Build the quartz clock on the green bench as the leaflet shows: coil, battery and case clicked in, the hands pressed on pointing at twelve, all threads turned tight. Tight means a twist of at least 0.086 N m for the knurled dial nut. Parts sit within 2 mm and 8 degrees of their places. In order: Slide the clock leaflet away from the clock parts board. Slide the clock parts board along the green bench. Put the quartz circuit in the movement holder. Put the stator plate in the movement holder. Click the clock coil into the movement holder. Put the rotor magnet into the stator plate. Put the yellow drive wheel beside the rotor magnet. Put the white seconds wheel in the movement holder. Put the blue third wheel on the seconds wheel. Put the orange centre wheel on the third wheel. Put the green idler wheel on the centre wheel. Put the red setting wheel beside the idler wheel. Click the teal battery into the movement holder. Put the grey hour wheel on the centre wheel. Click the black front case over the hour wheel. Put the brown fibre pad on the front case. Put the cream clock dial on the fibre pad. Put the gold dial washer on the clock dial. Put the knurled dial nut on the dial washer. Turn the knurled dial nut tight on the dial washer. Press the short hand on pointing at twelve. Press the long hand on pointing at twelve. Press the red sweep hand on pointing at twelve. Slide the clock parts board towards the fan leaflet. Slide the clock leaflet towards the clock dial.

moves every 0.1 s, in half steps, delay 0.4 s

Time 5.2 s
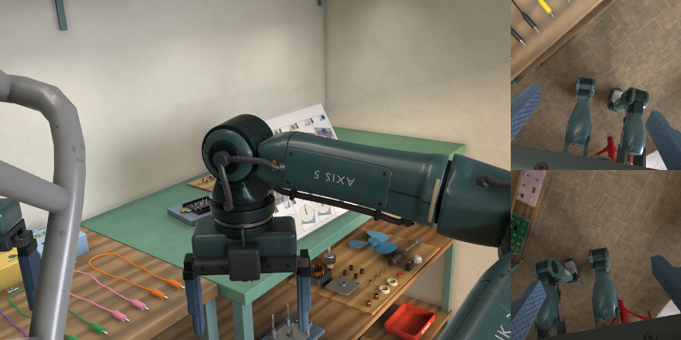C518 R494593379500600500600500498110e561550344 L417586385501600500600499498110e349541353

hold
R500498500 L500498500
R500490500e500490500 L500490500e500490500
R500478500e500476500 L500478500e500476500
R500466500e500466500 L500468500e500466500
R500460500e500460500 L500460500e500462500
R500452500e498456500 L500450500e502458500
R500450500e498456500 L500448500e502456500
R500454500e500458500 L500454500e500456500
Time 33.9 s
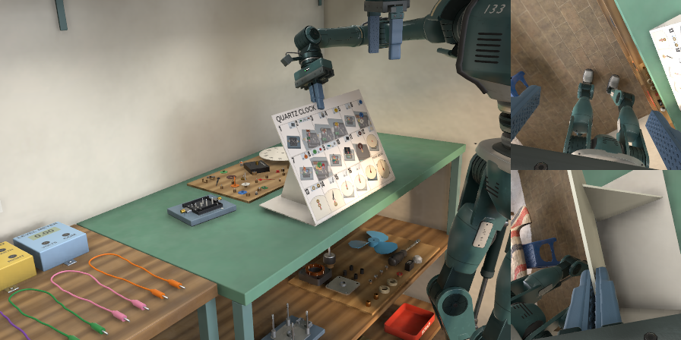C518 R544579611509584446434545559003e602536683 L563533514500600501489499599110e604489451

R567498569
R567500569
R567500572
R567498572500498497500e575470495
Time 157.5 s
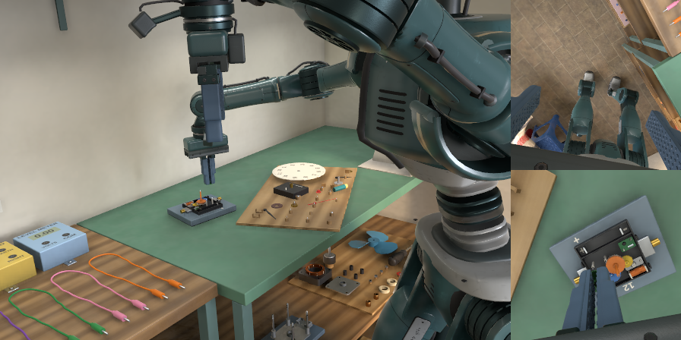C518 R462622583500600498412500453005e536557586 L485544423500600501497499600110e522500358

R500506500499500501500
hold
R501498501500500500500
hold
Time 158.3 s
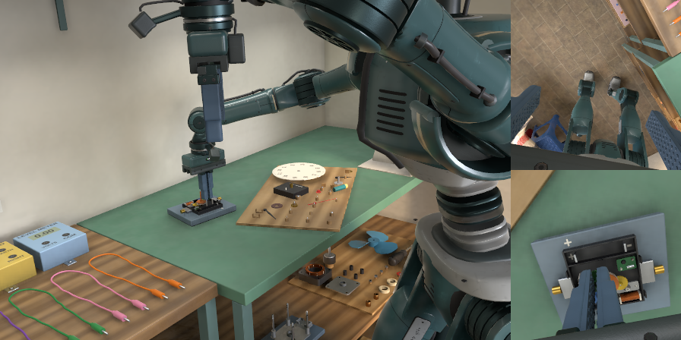C518 R461631583500600498423499436005e534560584 L485544423500600501497499600110e522500358

hold
hold
R501502499
hold
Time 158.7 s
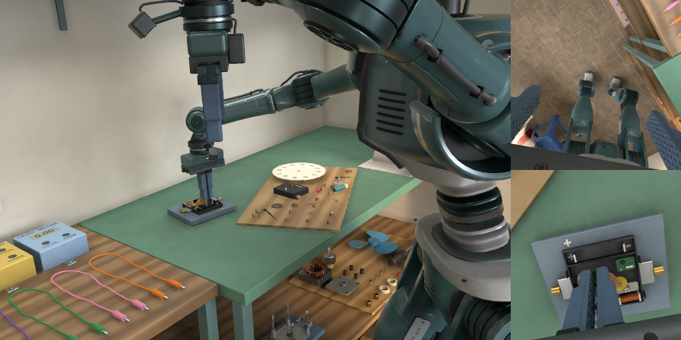C518 R460631583502600496423499436005e533561583 L485544423500600501497499600110e522500358

hold
R501500501
R500500503
R499502501
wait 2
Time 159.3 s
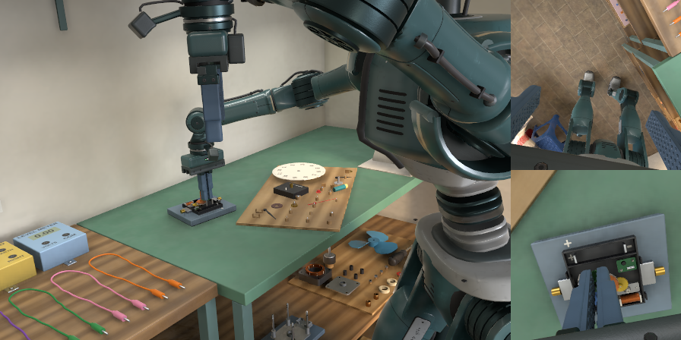C518 R460632582502600496423499436005e533561583 L485544423500600501497499600110e522500358

R499502499
hold
R501504499
R501506499
R501508499
R500500500
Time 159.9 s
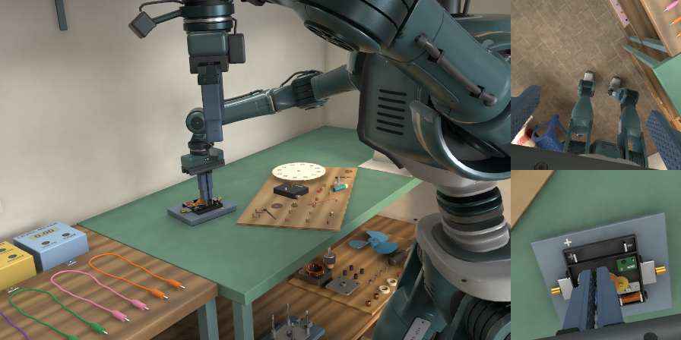C518 R460632583502600496423499436005e533561583 L485544423500600501497499600110e522500358

hold
hold
hold
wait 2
R501498499499500499500
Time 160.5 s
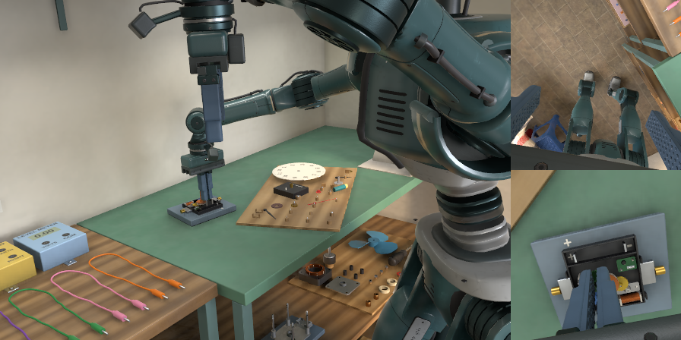C518 R460632583502600496423499436005e533561583 L485544423500600501497499600110e522500358

R503496500
hold
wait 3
R499502499
hold
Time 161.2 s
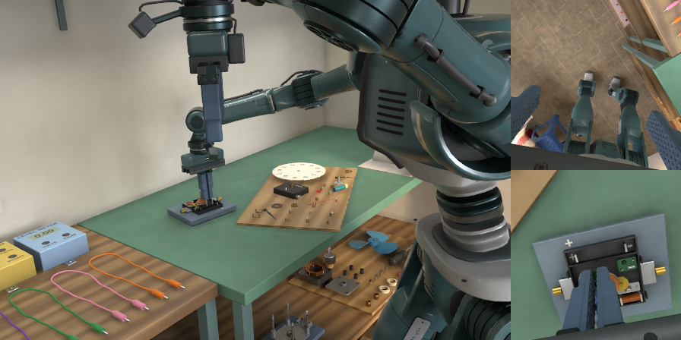C518 R461631583502600496423499436005e533561583 L485544423500600501497499600110e522500358

R500502500
R500502500
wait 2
R501502499
hold
R500502500
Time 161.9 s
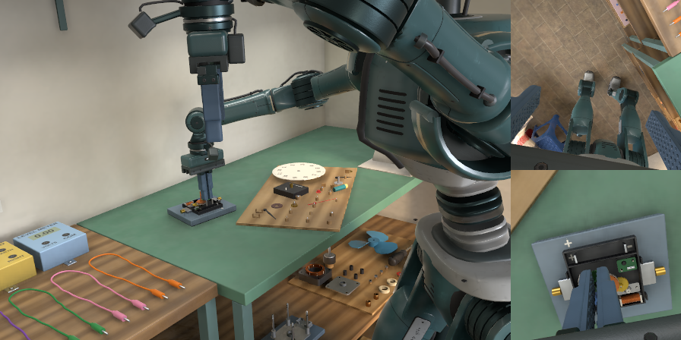C518 R460632583502600496423499436005e533561583 L485544423500600501497499600110e522500358

hold
R499502501
hold
R499500499
hold
R500502500
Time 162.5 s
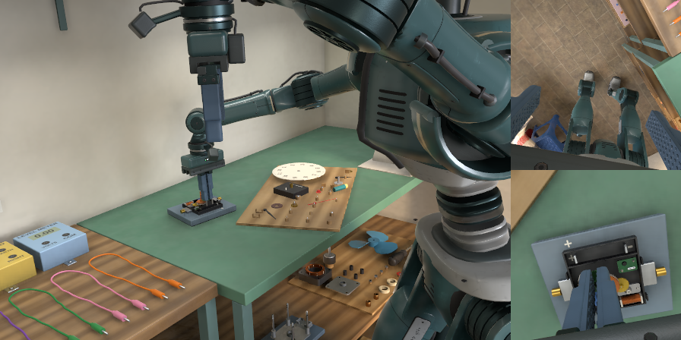C518 R460632583502600496423499436005e533561583 L485544423500600501497499600110e522500358

hold
R500504500
R500504500
R500504500
R500504500
hold
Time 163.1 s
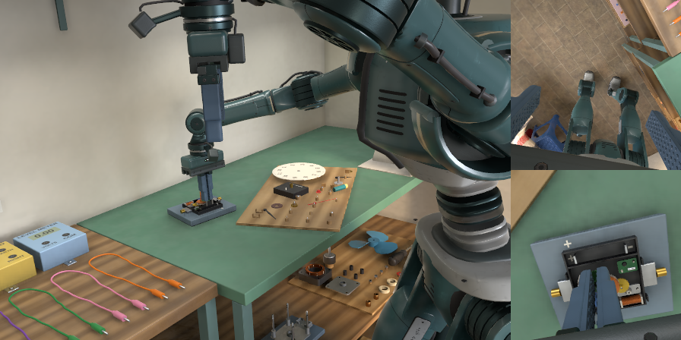C518 R460632583502600496423499436005e533561583 L485544423500600501497499600110e522500358

hold
R500500500501500501505
hold
hold
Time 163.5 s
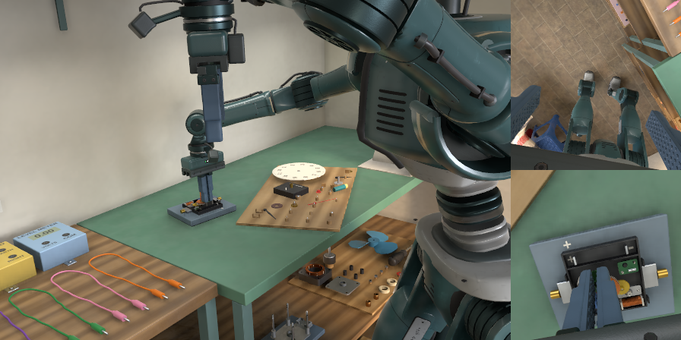C518 R460633583502600496423499436005e533562582 L485544423500600501497499600110e522500358

hold
hold
hold
R500484500
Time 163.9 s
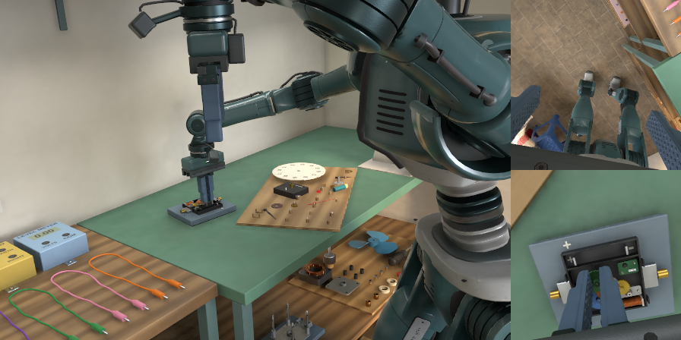C518 R460633583502600496423499436010e533562583 L485544423500600501497499600110e522500358

R500464500500502500509
R506444503500510500500
R519436506499520499500
R553450516499540499500
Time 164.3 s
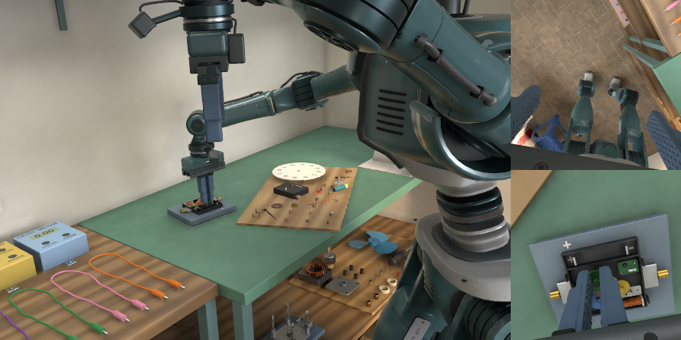C518 R460633583502600496423499436010e533562583 L485544423500600501497499600110e522500358

R589470527501558499500
R611488533501566499500
R619498536500570500500
R622502538500574497500
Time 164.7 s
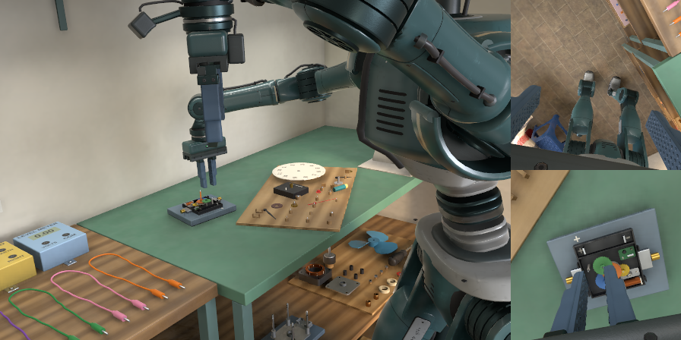C518 R463621583501600496416499445019e536557586 L485544423500600501497499600110e522500358

R622500538500574497500
R621500537501574499500e575400495
R623500537501572499500e569412487
R622500538501572499500e561420480
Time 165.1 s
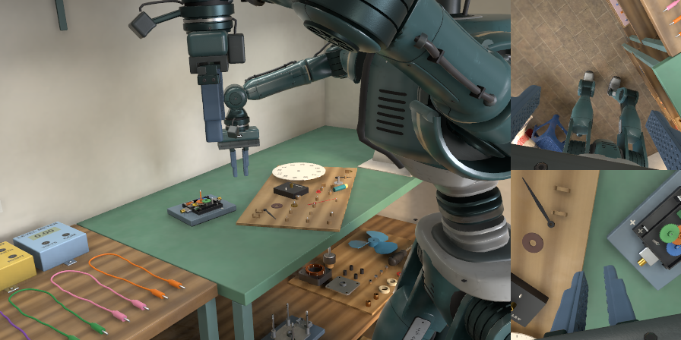C518 R487619591500600496400500493019e557544595 L485544423500600501497499600110e522500358

R618502537501572499500
R609514532501566499500
R593528528501560499500
R562544521501550499500
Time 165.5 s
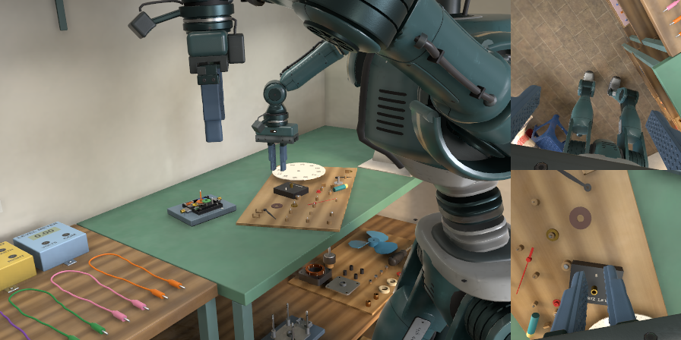C518 R510619598500600497408501540019e573522594 L485544423500600501497499600110e522500358

R533554511501540499500
R513548504500526500500
R504534501500512500500
R500516500501504499500
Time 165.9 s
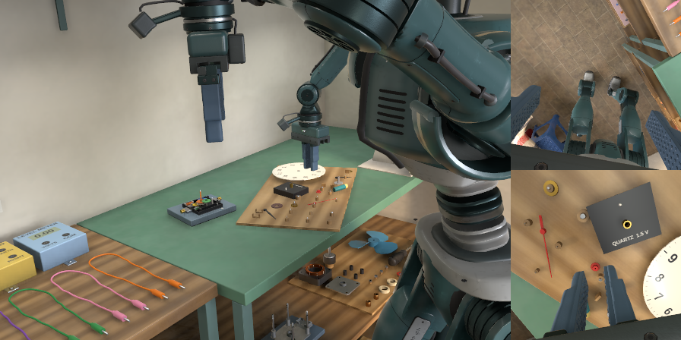C518 R536623606500600499444501583019e582511590 L485544423500600501497499600110e522500358

hold
hold
hold
R499514501
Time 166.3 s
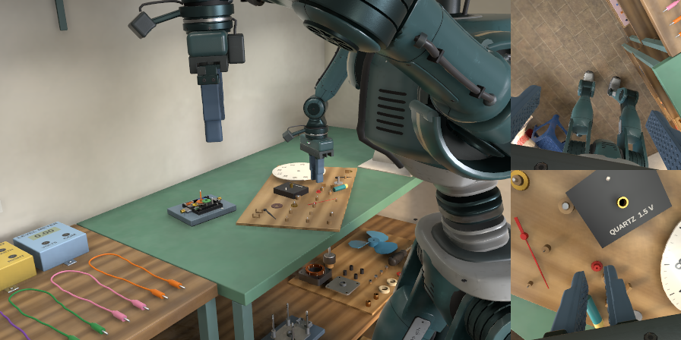C518 R538632607500600499459501591019e579515592 L485544423500600501497499600110e522500358

R499528501
R500530500
R500524500
R500518500
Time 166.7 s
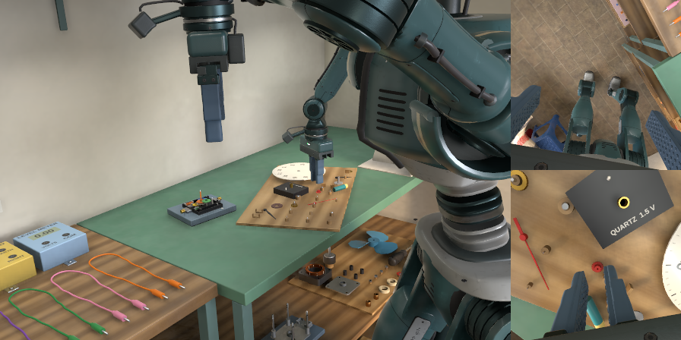C518 R538632607500600499459501591019e578515592 L485544423500600501497499600110e522500358

R500514500
R500508500
R500504500
R500502500
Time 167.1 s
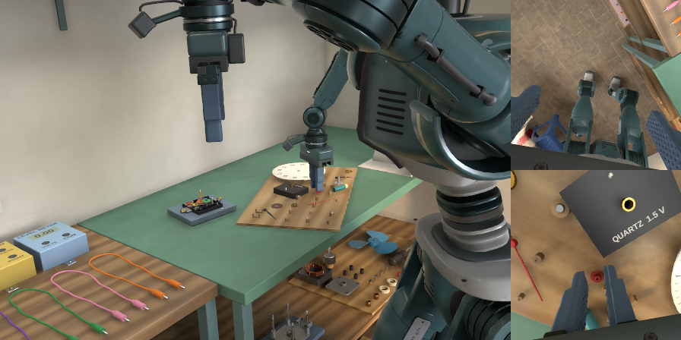C518 R538639607500600499459501591019e575519593 L485544423500600501497499600110e522500358

R500502500499500501497
R500500500499500501496
hold
R500500500500500500497
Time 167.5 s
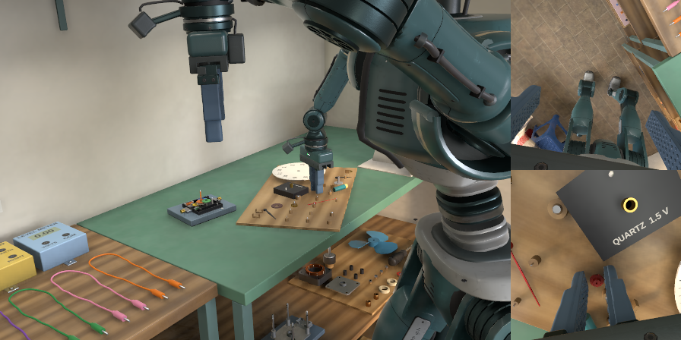C518 R538640607500600499459501591019e575521594 L485544423500600501497499600110e522500358

hold
R500500500500500500497
hold
R500500500500500500497
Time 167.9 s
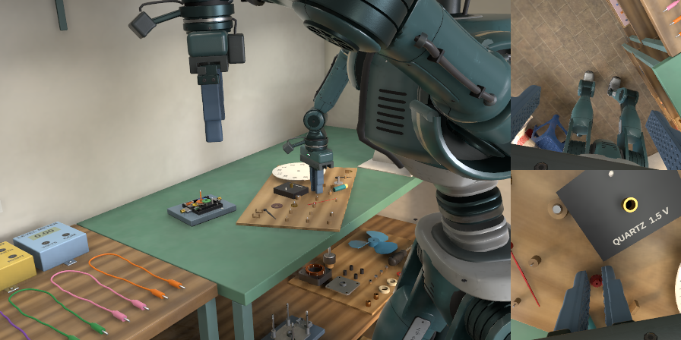C518 R538640607499600499459501591012e575521594 L485544423500600501497499600110e522500358

hold
hold
R500500500500500500508
hold
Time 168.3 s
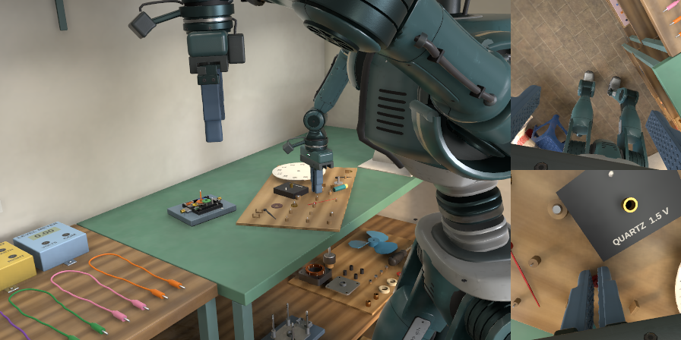C518 R538640607499600498459501591007e575521594 L485544423500600501497499600110e522500358

hold
hold
hold
R500484500
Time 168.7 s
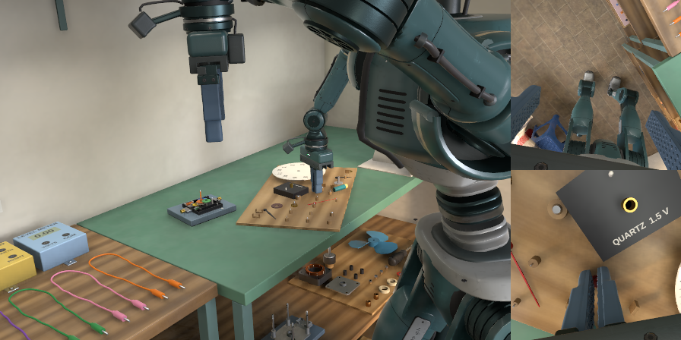C518 R538640607499600498459501591006e575521594 L485544423500600501497499600110e522500358

R500468500
R499450499500498500500
R493438499500496500500
R478426494500494500500
R455424486500494500500
R427446479500492500500
